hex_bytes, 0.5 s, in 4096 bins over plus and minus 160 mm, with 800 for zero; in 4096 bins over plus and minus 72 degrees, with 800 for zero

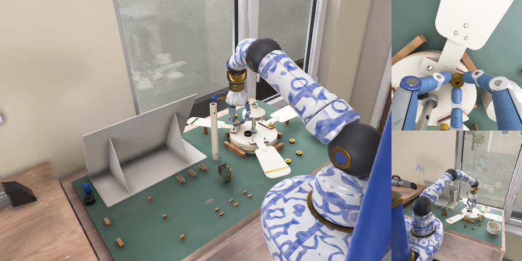R 129 633 1091, 1 100 0, 48 -1 88, 21, tips 0 -19 145, 16 9 145, -16 9 145. Base. Camera 733, -4 52 85, 100 8 0

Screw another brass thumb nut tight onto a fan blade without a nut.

8058017FA7FA80216BD328007E780B80F8088077F980680D800800800
